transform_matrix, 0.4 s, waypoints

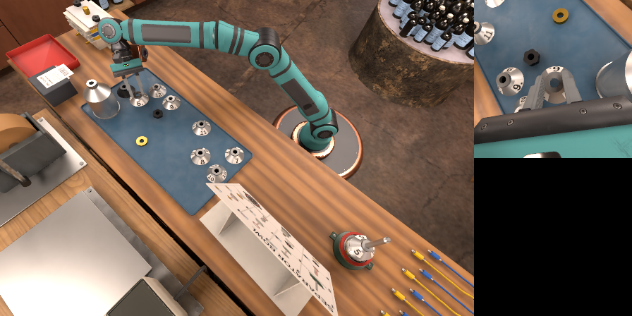R 875 -387 77, 9 64 -76, 99 -15 -1, 31. Base. Camera 961 377 874, -31 -35 -88, -84 53 8
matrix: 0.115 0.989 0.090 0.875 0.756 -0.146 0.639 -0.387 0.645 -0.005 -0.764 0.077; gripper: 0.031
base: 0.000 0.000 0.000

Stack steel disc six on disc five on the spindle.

matrix: 0.105 0.990 0.089 0.820 0.746 -0.138 0.652 -0.253 0.658 -0.002 -0.753 0.129; gripper: 0.021
